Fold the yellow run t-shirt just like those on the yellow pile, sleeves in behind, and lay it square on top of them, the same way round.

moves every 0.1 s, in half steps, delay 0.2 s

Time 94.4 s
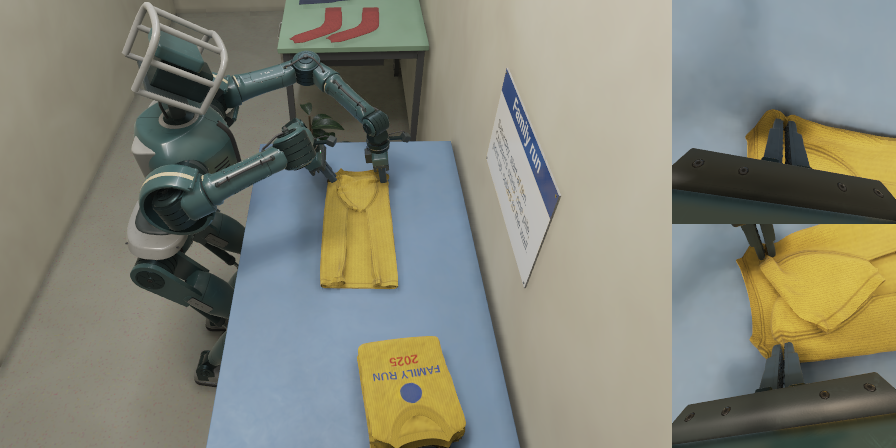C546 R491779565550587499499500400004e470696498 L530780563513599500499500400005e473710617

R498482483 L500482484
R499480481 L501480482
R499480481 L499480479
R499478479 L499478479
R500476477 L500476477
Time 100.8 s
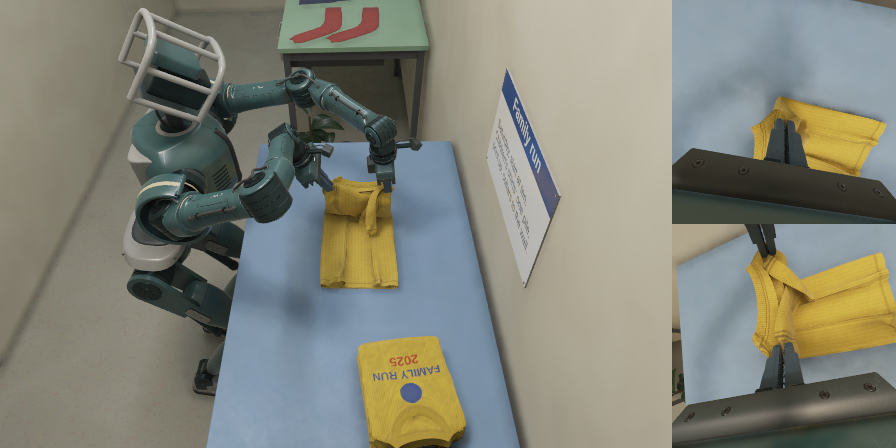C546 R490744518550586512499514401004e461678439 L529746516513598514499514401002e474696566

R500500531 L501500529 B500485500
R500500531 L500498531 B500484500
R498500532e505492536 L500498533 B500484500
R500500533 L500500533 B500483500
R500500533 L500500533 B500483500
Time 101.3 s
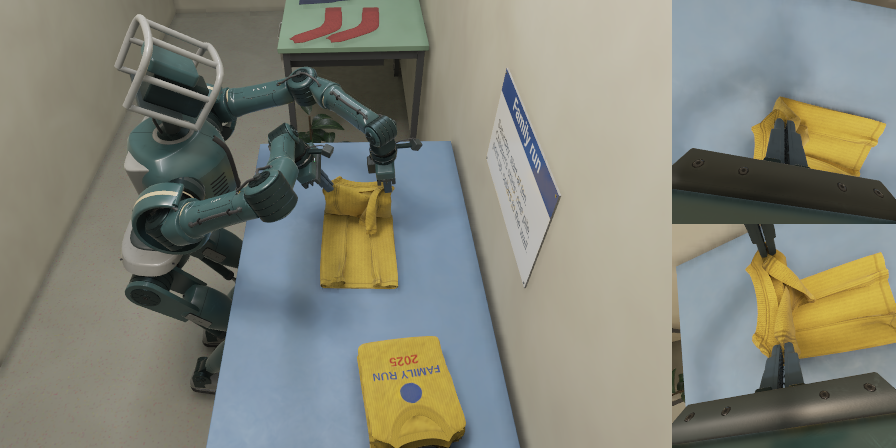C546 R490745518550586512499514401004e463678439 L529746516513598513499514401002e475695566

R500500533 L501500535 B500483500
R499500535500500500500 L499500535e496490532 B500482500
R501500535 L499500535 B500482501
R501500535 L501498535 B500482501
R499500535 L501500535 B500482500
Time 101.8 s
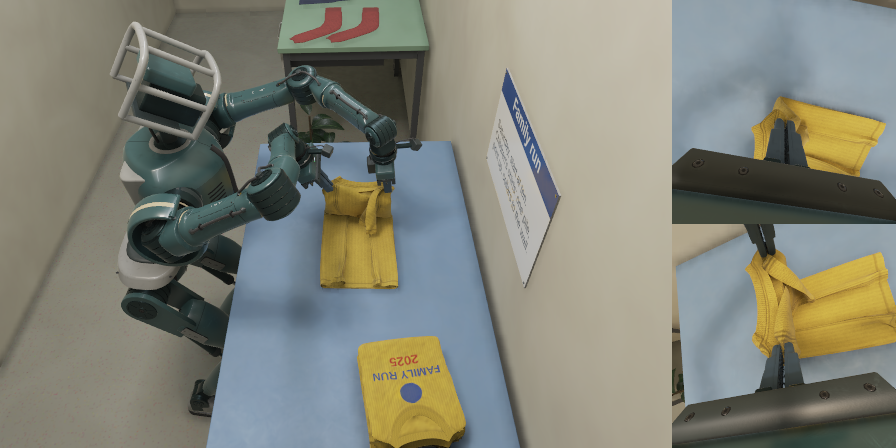C546 R490745517550586511499514401004e465677439 L529746515513598514499514401002e474694566

R499500535 L501500535 B500482500
R500498533 L500500533 B500482500
R499500535 L500500533 B500483500
R499500535 L500500533 B500483500
R500500533 L502500533 B500483500
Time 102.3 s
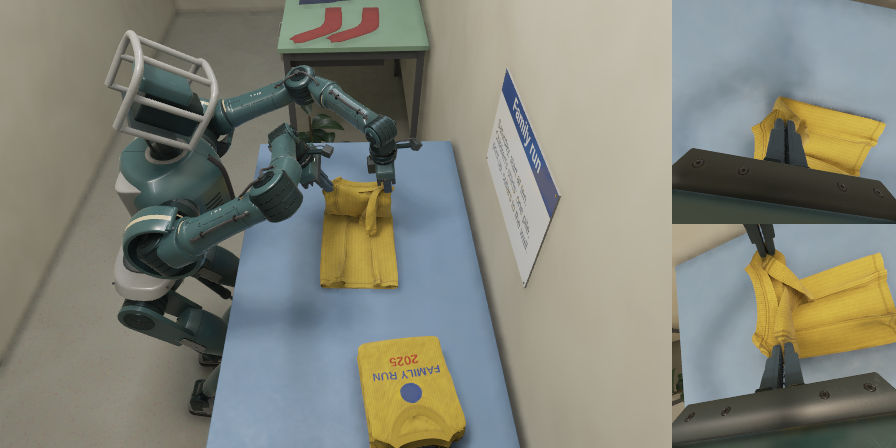C546 R490744517550586511499514401004e466677439 L529746515513598514499514401002e473694565

R500498531 L502498533 B500484500
R500500531 L500500531 B500484500
R500500531 L500500531 B500485500
R501500529 L499500529 B500485500
R499500527 L499500527e493494521 B500486500
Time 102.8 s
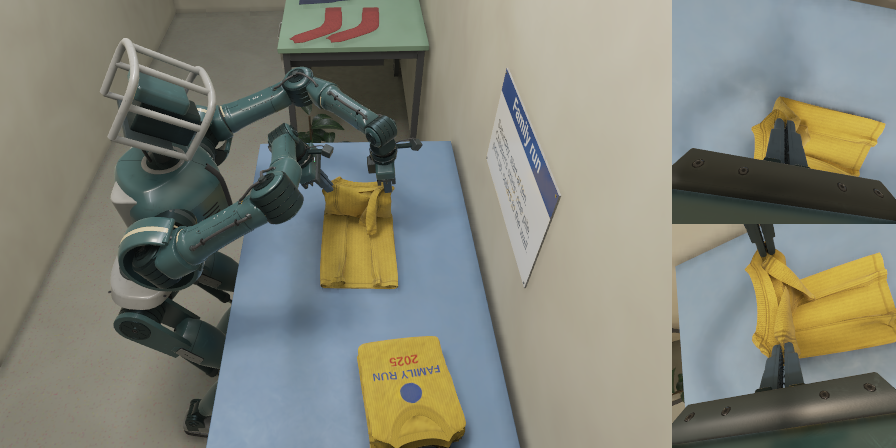C546 R490745517550586511499514401004e466679438 L529746515513598513499514401002e472694564

R500500525 L500500525 B500487500
R500500523 L500500523 B500488500
R500500523 L500500523 B500489500
R499500520 L501500521 B500490500
R499500518 L501500519 B500491500
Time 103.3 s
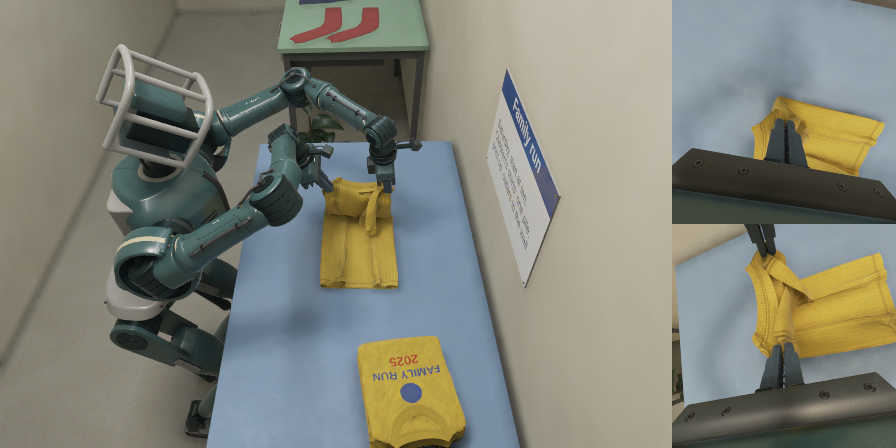C546 R490745517550586511499514401004e466680438 L529746515513598514499514401002e470693562

R500500516 L500500516 B500492500
R500500515 L500500515 B500493500
R499500512 L499500512 B500494500
R499498510 L499500510 B500495500
R500500508 L500500506 B500496500
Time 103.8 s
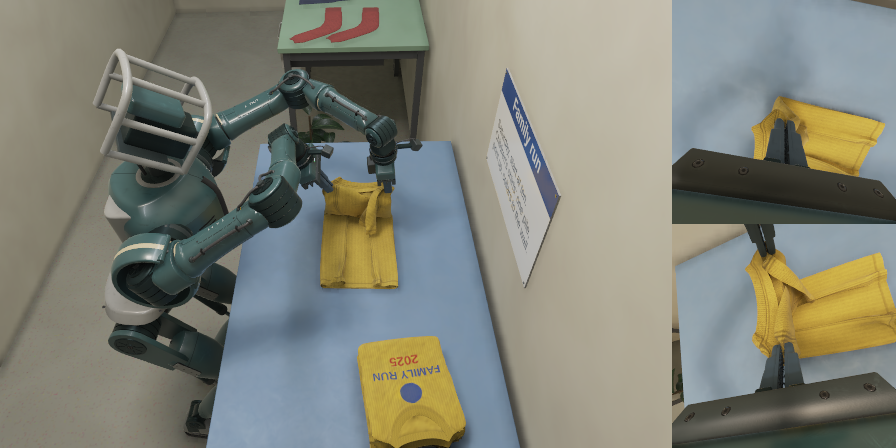C546 R490745517550586511499514401004e465680438 L529746515513598514499514401002e469694561

L501500504 B500497500
R500500502 L501500504500500498500
hold
hold
hold
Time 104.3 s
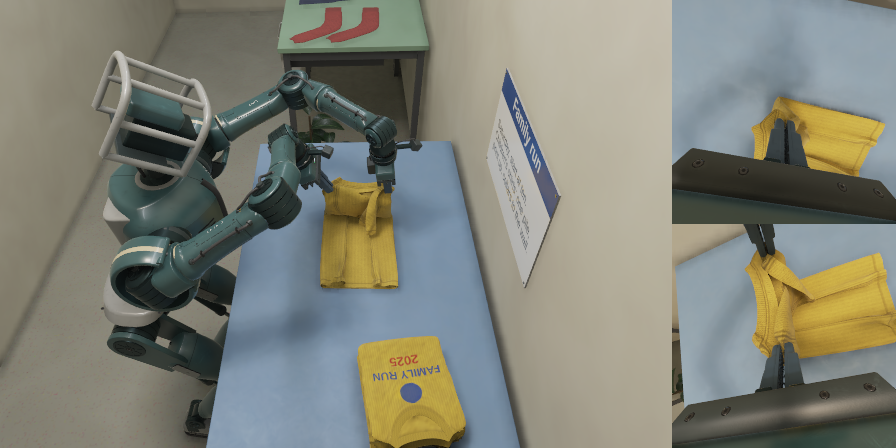C546 R490745517550586512499514401004e465681437 L529746515514598514499514401002e469694561

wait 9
R501508490502500500500 L500508492502500499500
R499518479504502499500 L499516481504502499500
R498524475504502499500 L498522475504502499500
R500522475504500499500 L500520477504500499500
R500522475504500501500 L499522479504500499500
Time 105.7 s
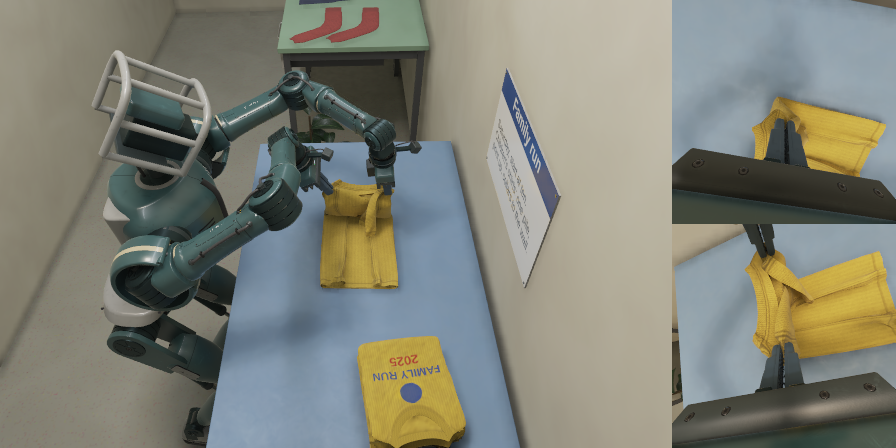C546 R490747514550586513498516401004e466681434 L529748512514598515498516401002e470695558

R501522473506500500500 L500522477504500499500
R498522475506500500500 L500522475505500497500
R498522475 L500520477505500497500
R500522475504500501500 L500520477506500500500
R500522475506500501500 L500522477506500500500
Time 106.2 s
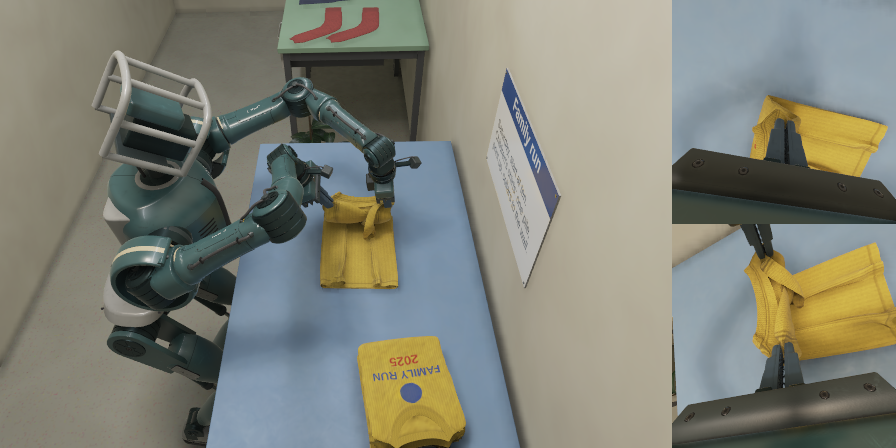C546 R490753508551585517499520402004e468683427 L529754507516597519499520402002e472697553

R499522473506500500500 L498524475506502500500
R498522475506500500500 L498522475505502497500
R498522475506500500500 L500520475505500497500
R501522473506500500500 L500522477507500498500
R499522473506500500500 L500522477506500500500
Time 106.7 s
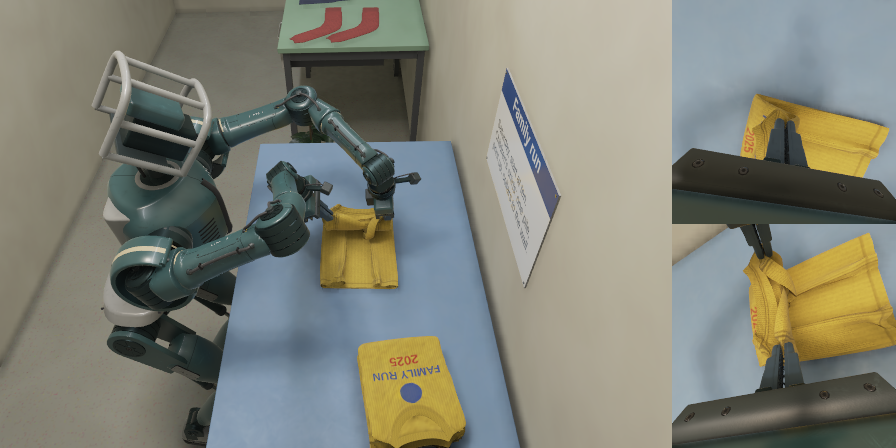C546 R489758502550584520499524403004e469684421 L529759501516596524498524403002e474699547

R498522475506500501500 L498520477506500500500
R498520475506500501500 L500520477506500500500e505504466
R500518475506500500500 L500520475507500498500
R500520475506500500500 L500518475507500498500
R498520475506500500500 L498518477507502498500
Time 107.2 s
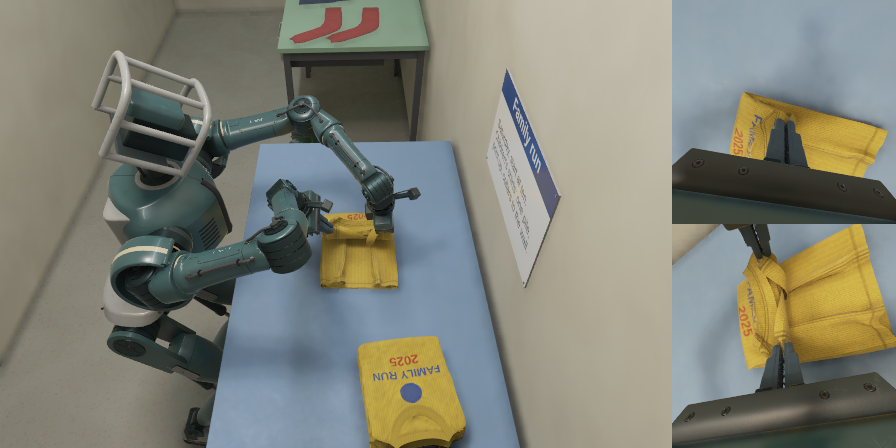C546 R489764494550583525499530405004e471688412 L528765494517594530499530405002e476701538

R500518475506500500500 L497518479506502500500
R500516475506500500500 L500518477506500500500
R500516477506500501500 L499516479504500499500
R500514477506500501500 L499516479505500497500
R497514479506500500500 L501514482505500497500
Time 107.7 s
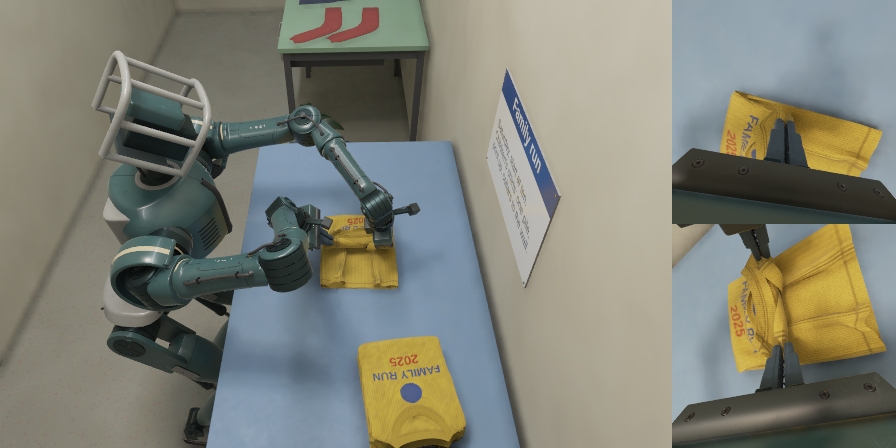C546 R489769488551581530499535406004e471692404 L528770488519592535499536407002e477704530

R497512481 L501512482504500499500
R498512483504500501500 L500510484504502499500
R500510484504502501500 L500510484504502499500
R501510482504500501500 L500510484504500499500
R498508483504500499500 L500508485504500499500
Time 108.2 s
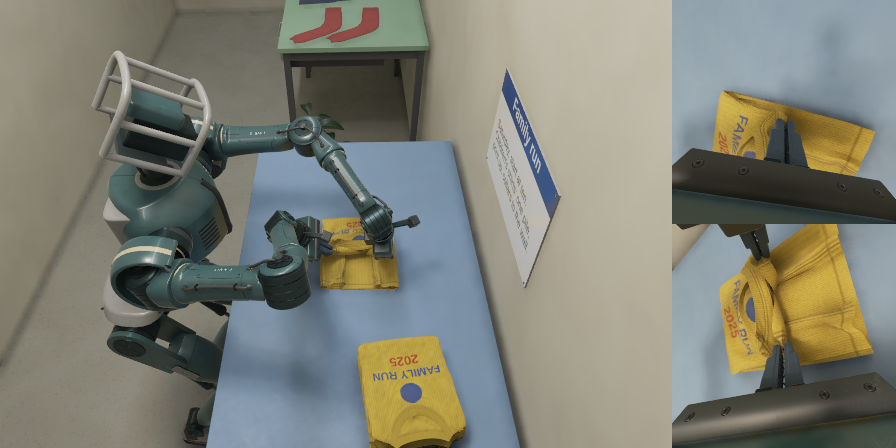C546 R489772483550580534499539408004e471696397 L528773484520590538498540408002e476707523

R498508485 L500506485
R499506487502500500500 L499506487502502499500
R500504492 L500504492
hold
hold
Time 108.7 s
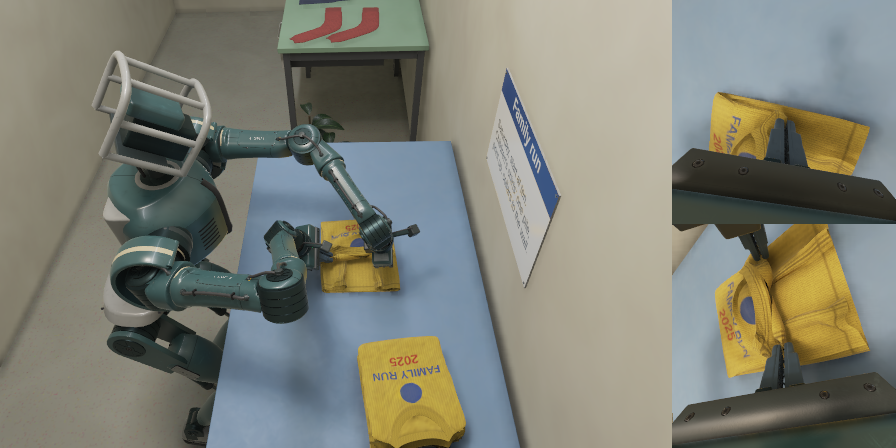C546 R489774479551579536499542409004e470698392 L528775480521589541498542409002e476709518

hold
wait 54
R501500496504500499500 L501500496502500499500
R500500494506500500500e495502486 L501500494503500497500
R500500492508500500500 L501500490505500497500
R500500494508500500500 L501500490505502497500
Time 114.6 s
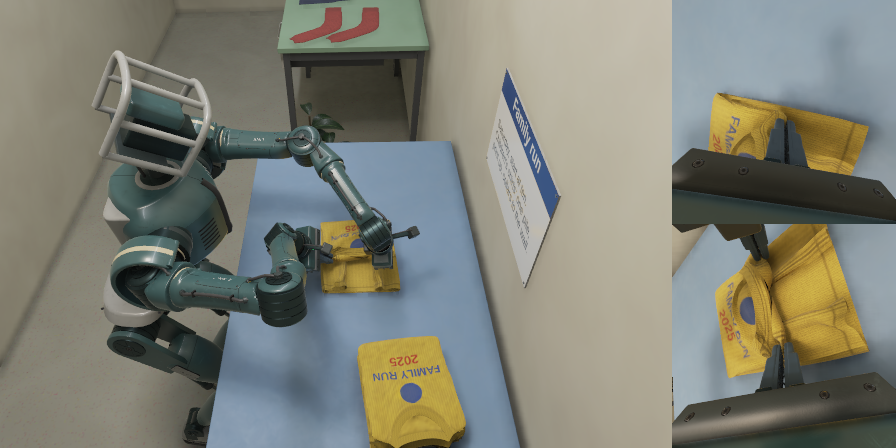C546 R489774478551578537499544410004e469698391 L528775479522588542499543410002e476709517

R500500492508500500500 L501500490505502497500
R500500492506500501500 L501500490503502497500
R501500494506500501500 L501500490503500497500
R500500494506500500500 L502500490503500497500
R500500492508500500500 L501500490503502497500
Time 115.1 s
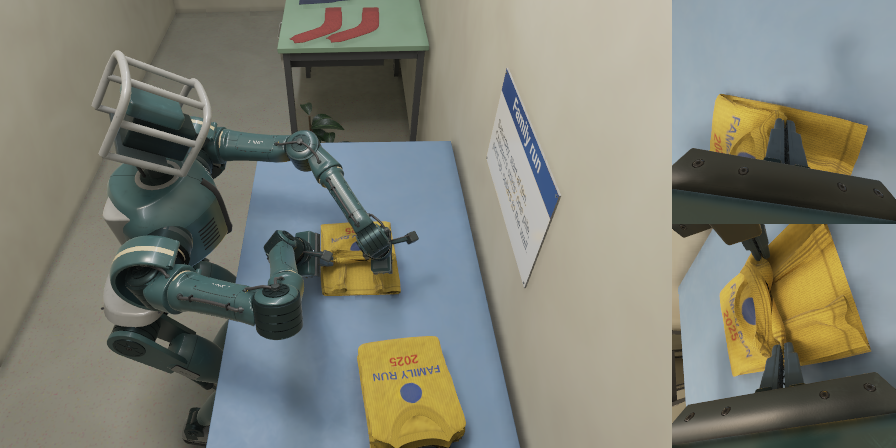C546 R489774477550576542499549413004e468700386 L528775477525586545499546411002e475709514

R500500492508500500500 L501500490502502499500
R500502494508500500500 L501500490502502499500
R500504494506500500500 L501502490505502497500
R502502492506500500500 L501502488
R502502492506500500500 L501502490
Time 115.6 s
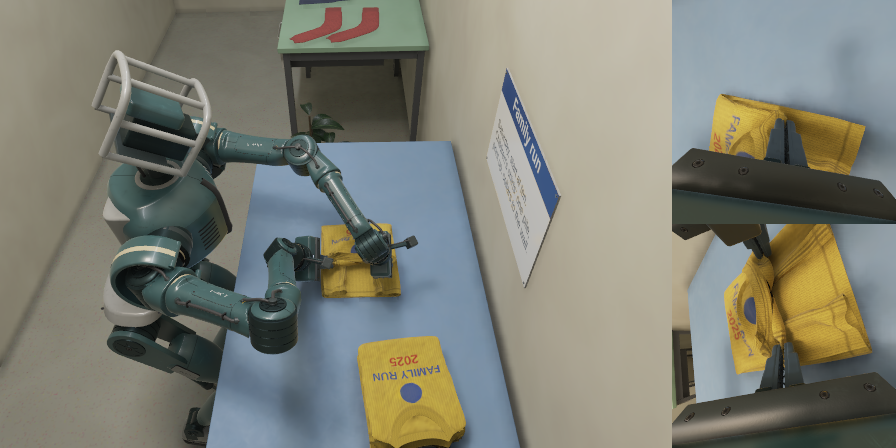C546 R489774475551572547499555417004e466704380 L528775474527584547499549413002e474711510

L501502494500500498500
R499502498502500500500
hold
hold
R501498496494500500510 L499498496496502501510
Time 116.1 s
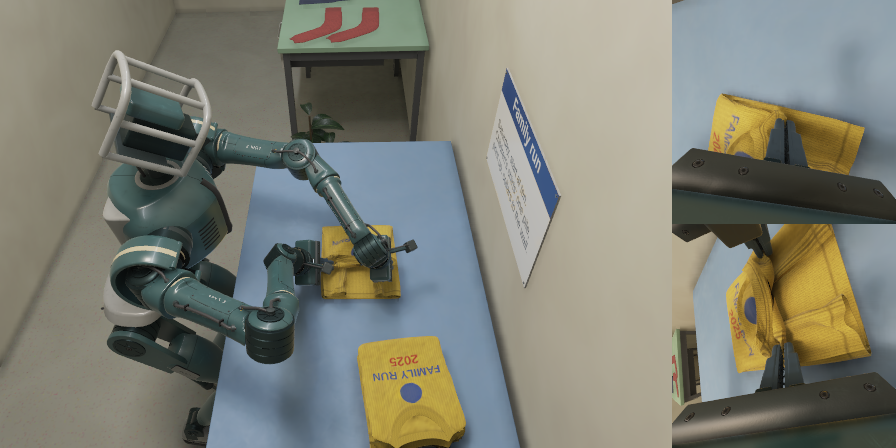C546 R489774473551571549499558418004e464706378 L528775472528583548499550413002e473711508

R501496494485500500512 L500498494489502501514
R502496492477500500500 L500498492481500501500e506484524
R502500490473500501500 L499502489477500500500
R501500488470500503500e509448546 L499500489475500500500
R503500486470500505500e507448547 L495502486473500501500
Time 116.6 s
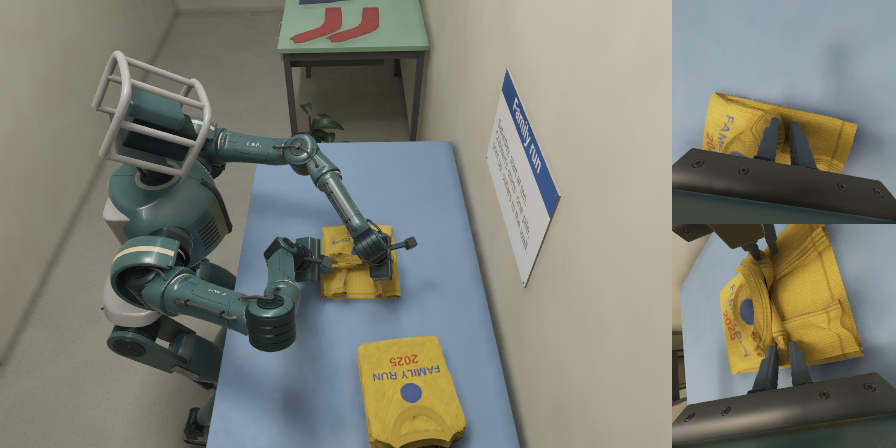C546 R489774472550577539499546411016e466699383 L528775471528588538498540408016e475709512

R506502483467498506500e504454549 L496502484473500501500
R507506481467498506500e503462544 L492506482473500501500
R507502479469498507500e500466539 L493504480473500499500
R510502478473500508500e498472532 L491502479475500500500
R510502478475500508500e500482525 L491502477479500501500
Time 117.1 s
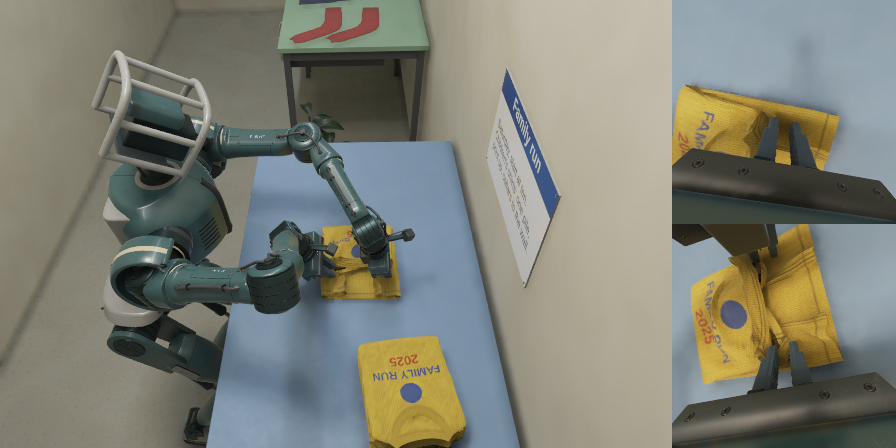C546 R491775468546587516499519402016e467688395 L527776466528595515498517401016e477708523

R508502475477500509500e499486518 L492504475481500501500
R506500477482500506500e499490512 L494502476485500500500
R506500477487500503500e497490503 L494502476488500499500
R506500477493500502500 L494500474
R506500475 L494500474
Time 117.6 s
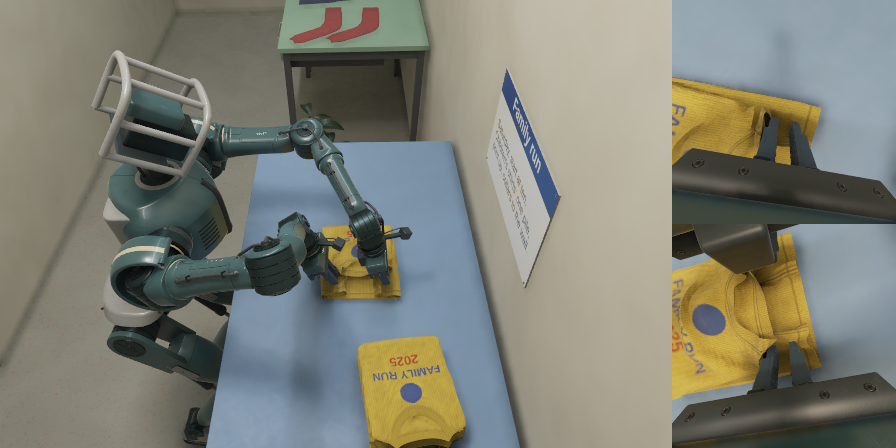C546 R492775462541591500498501400016e466684399 L525776461527596501499501400016e477709526

R504502474 L494500474500502498500
R504502474 L495500472
R504500476 L496498474
R502496478 L496496474
R503490480 L495490478
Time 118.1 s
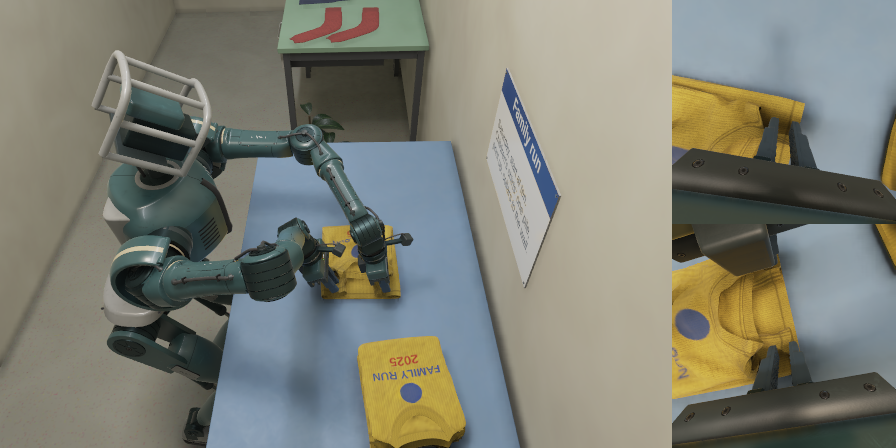C546 R492775455542591499498500400016e465683394 L525776455526597500499500400016e477711521

R503484482501498504504 L497482481501502496504
R503474488 L498472485500502498500
R503466495501500502506 L496464491500502500508
R503456503 L498454501501502504500
R501450511501500502506 L499448510502502509506
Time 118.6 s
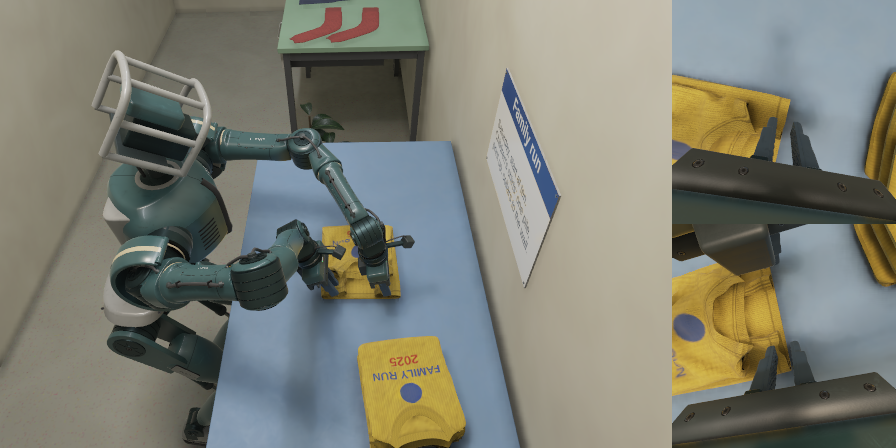C546 R492771452542591499499500400024e462681389 L525772451525597499499500400024e476710517

R500448523e485470511 L501446521501500511500
R500448531500500502506 L502448532499500510506
R501450537 L501450537499500510500
R501456537500500500504 L501456537500500508504
R500466533 L502464532
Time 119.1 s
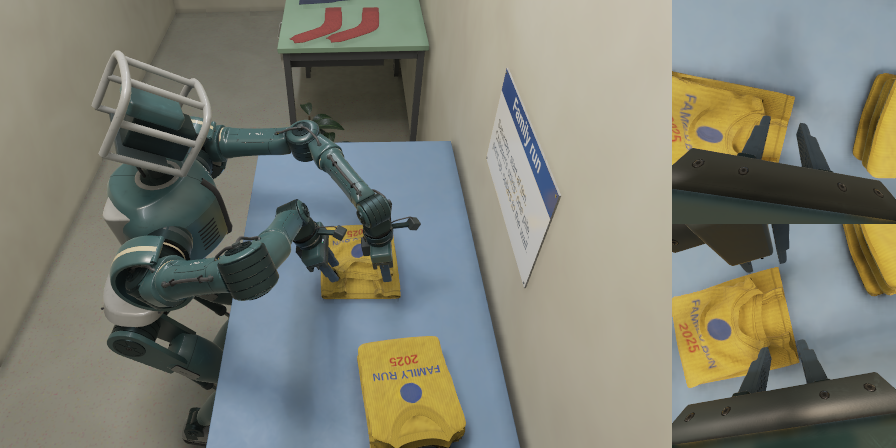C546 R493756457541591499498500400038e458674391 L525758456516599499498500400038e476704520

R497476526 L502476525e499480520
R498488516 L500488515
R501496504
L500500500
hold
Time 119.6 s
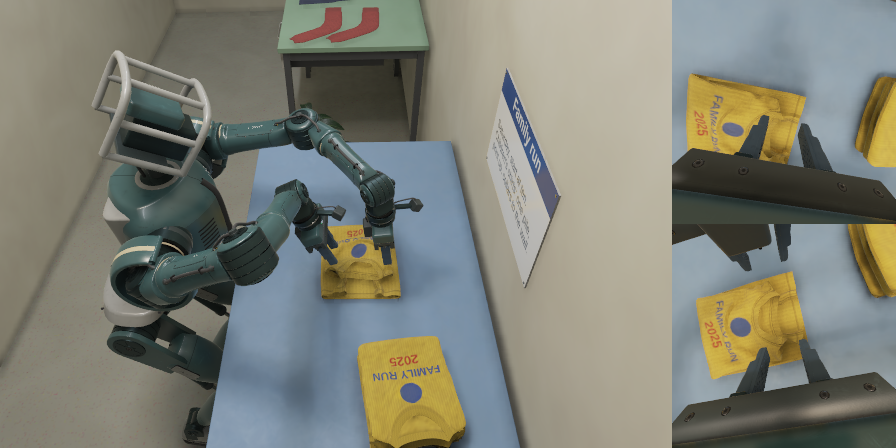C546 R493751463541591499498500400042e458672395 L525752462514599500498500400042e475700525

L500500500
R499506506 L500506506
R497510514500500498497 L503512513500500500497
R495516519 L504518517
R495520521 L503520519
R495524521 L503522521
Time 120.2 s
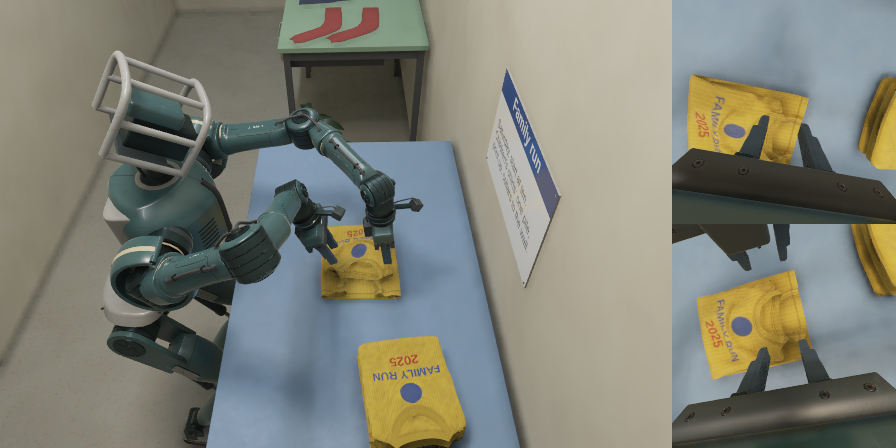C546 R492753465542591499498500400039e459672398 L525754464514599500498500400039e476701527

R494526523499500498500 L505526522
R494528523 L504530524
R495530521500500498497 L503532521
R497532518500500498500 L503532519502500500497
R498536516 L502534515
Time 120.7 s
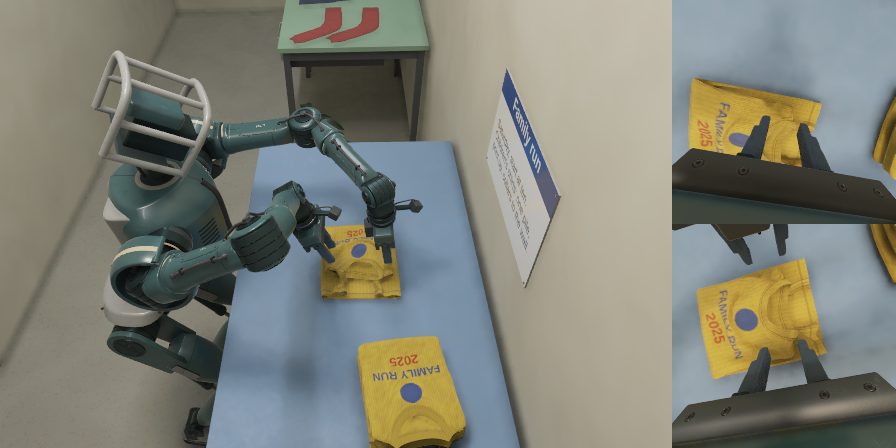C546 R491759471543590499498500400039e462674404 L526760469514599500498500400039e477704531

R498534514500500498500e512510528 L503534513500500500500
R499534510 L501534511
R500532506 L500532508
R503534505 L499534504
R501532504 L501530502
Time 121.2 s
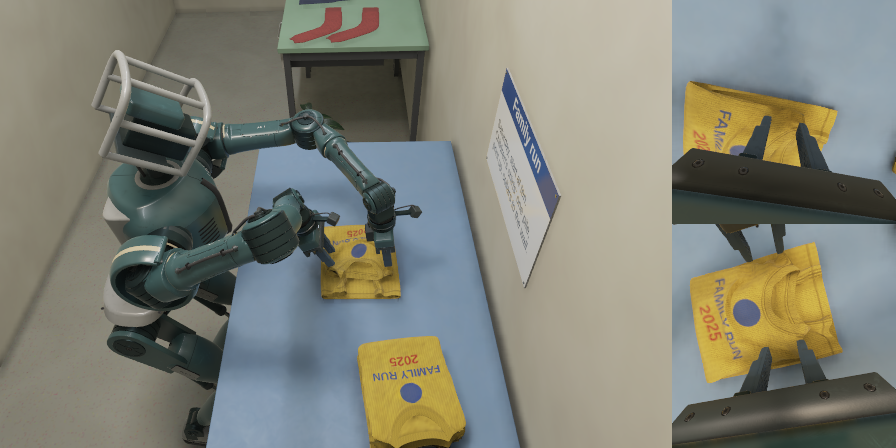C546 R490769474544590499498500400036e466678412 L527770473514599500498500400036e477709535

R500528502 L500528502
R500524500 L500524502e500504500
R502518500 L500518502
R502510500500498498497 L500510500
R500504500500498498496
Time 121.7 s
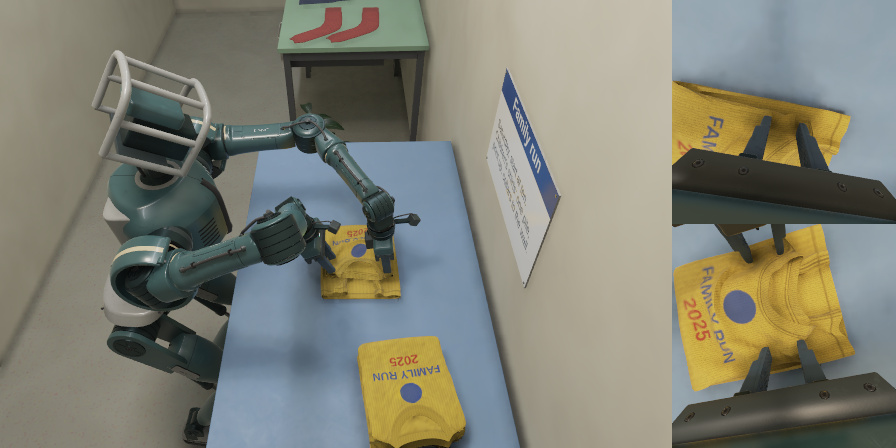C546 R490776475544590499498500400036e468682414 L527777473514599500498500400036e477712535

R498502500500500500509
hold
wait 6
R502502500 L500502500
hold
R502504500 L502504500
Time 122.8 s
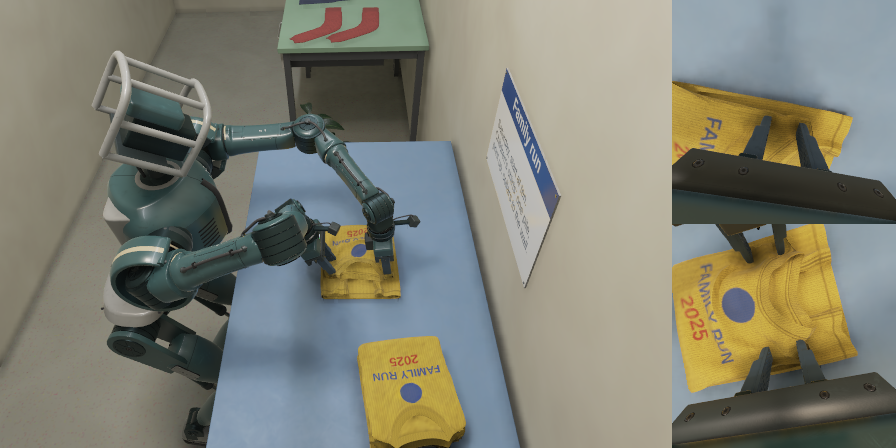C546 R490776475544590500499500400035e468682415 L527777473514599500498500400036e477712535

L502506500
R502504499
L500506500
R502504500
R502504500 L500506500
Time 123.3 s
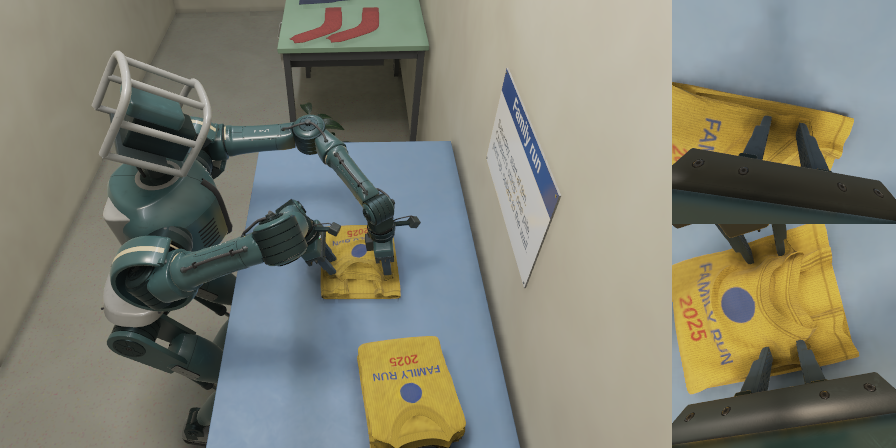C546 R491777475544590500499500400035e469683415 L527778473514599500498500400036e478713535

hold
hold
hold
R500502500500500500495 L500502500500500500494
hold
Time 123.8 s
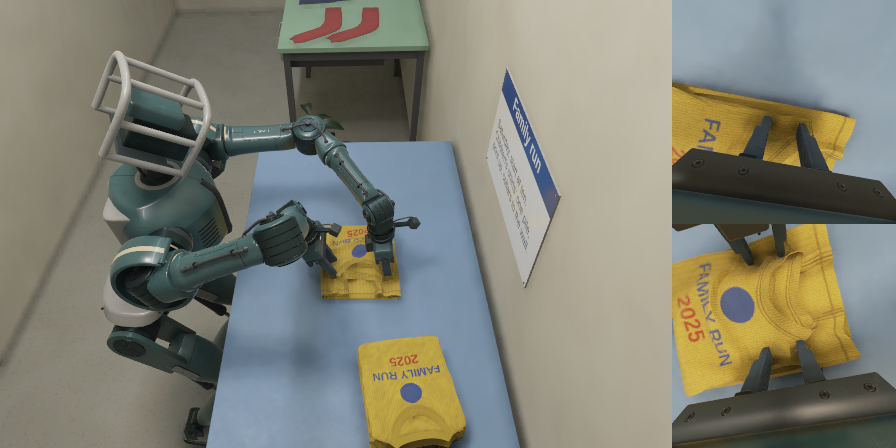C546 R491777475544590500499500400035e469683415 L527779473514599500498500400036e478713535

hold
hold
R502502500500500500495 L502502500500500500495
hold
hold
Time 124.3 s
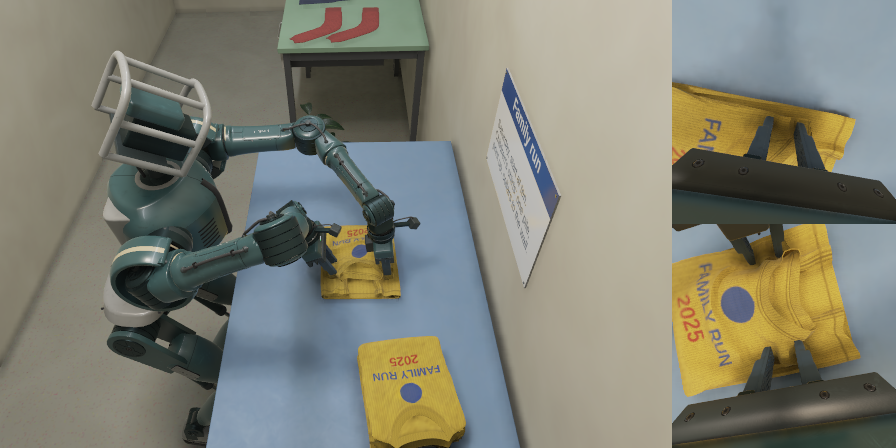C546 R491778475544590499499500400025e469683415 L527779473514599500498500400025e478713535

L500502500
hold
hold
L500502500
R502502500
hold
hold
R500502500
L500504500
hold
L500502500
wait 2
R502504500
hold
R500502500
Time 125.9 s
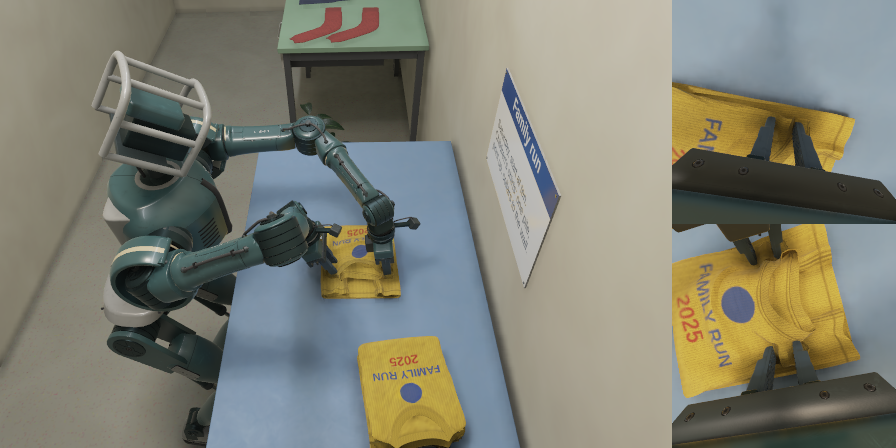C546 R491778475544590499499500400025e469684415 L527779473514599500498500400025e478713535

hold
R500502500500500500495 L502502500500500500495
hold
hold
L500502500500500500497
R502502500500500500494 L500502500500500500494
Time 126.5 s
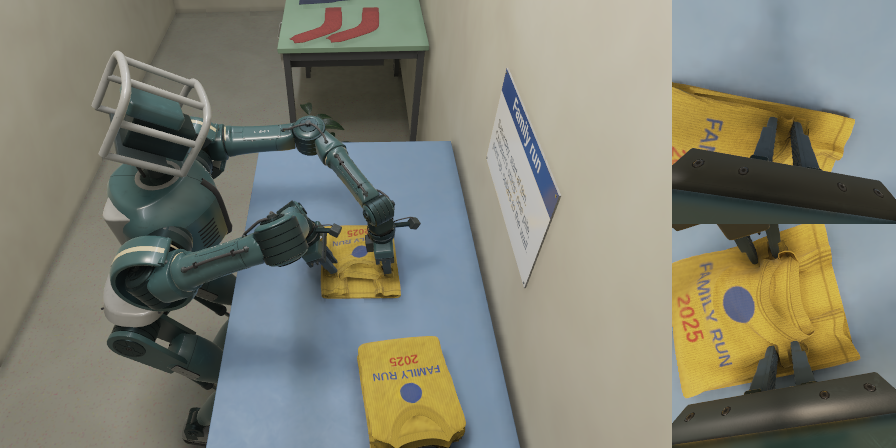C546 R491778475544590499499500400021e469684415 L527779473514599500498500400021e478713535

hold
hold
hold
R500504500500500502495 L500504500500500500495
L500502500
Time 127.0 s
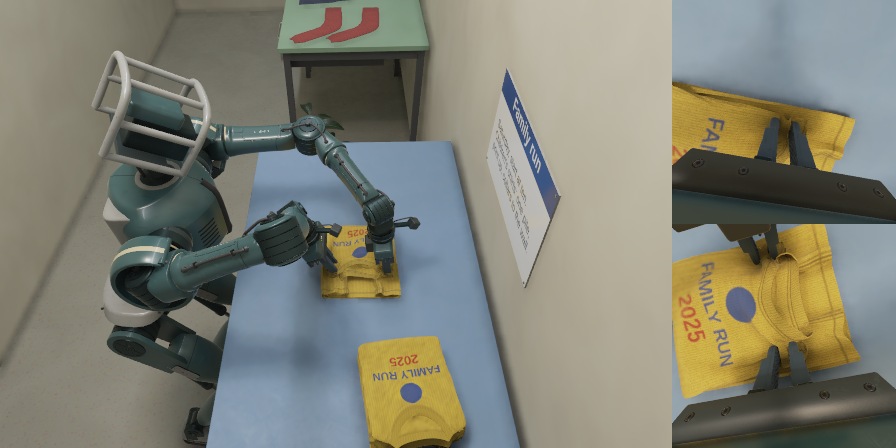C546 R491778475545590499499500400015e469684415 L527779473514599500498500400015e478713535

R500502500
hold
R500502500500500500497 L502504500500500500496
R500504500500500500497 L502502500
R500504500500500500497
R500502500
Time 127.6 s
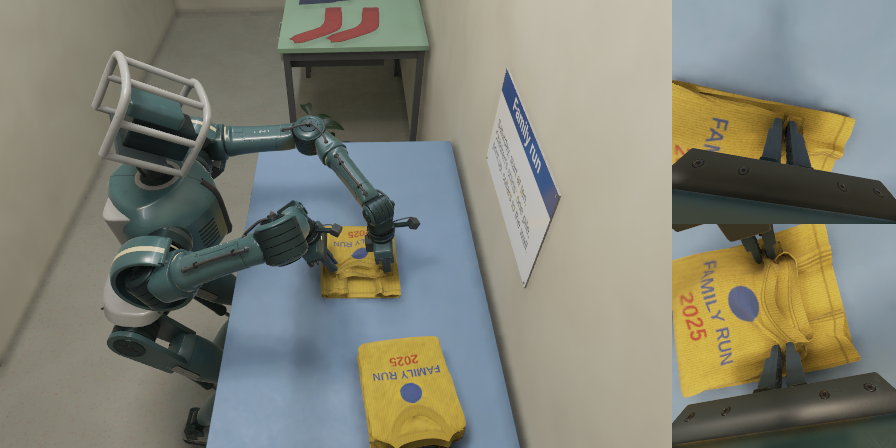C546 R491778475544590499499500400007e469684415 L527779473514599500498500400007e478713535

hold
R500502498
hold
hold
R500504500
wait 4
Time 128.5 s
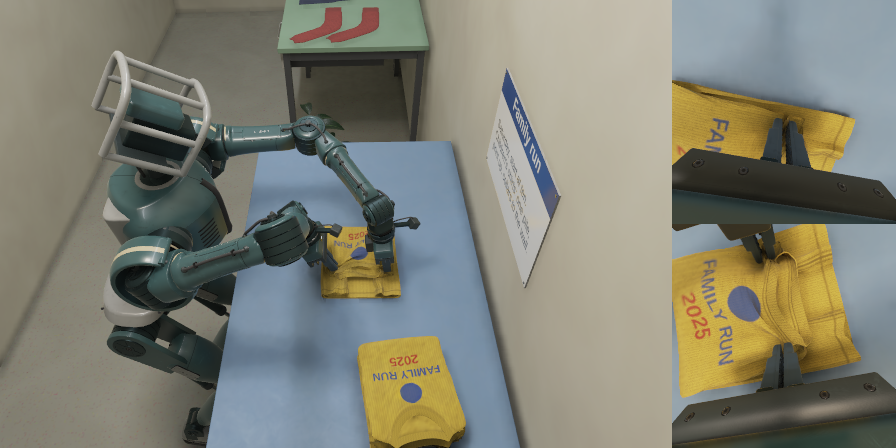C546 R492778475544590499499500400003e469684415 L527779473514599500498500400007e478713535

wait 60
R500494500 L500494502
R500486502501500502500 L501486504
R499480504 L501480504
R499478504 L501478504
R499478504 L501476504
R499478504 L501478504
R500478502 L501478502
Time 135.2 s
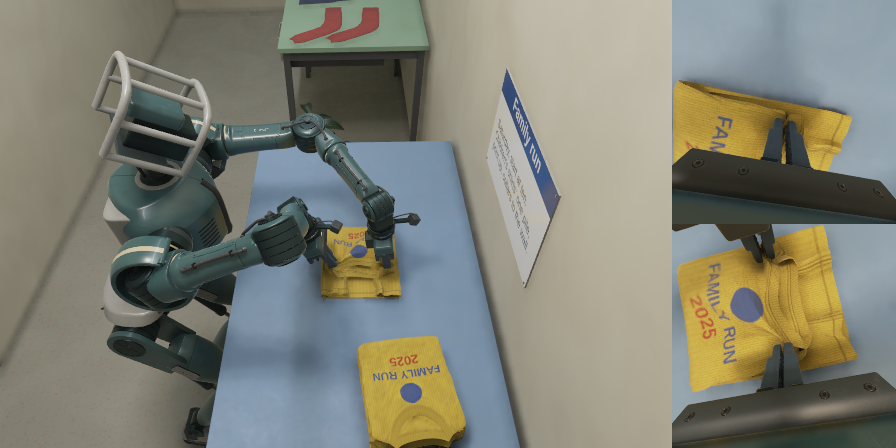C546 R491774476544590500499500400003e468682414 L527775474514599500498500400007e477711536

R500478502 L500476502
R498476501 L500476502
R497476503 L501476502
R498476501 L502476500
R498476500 L502476500
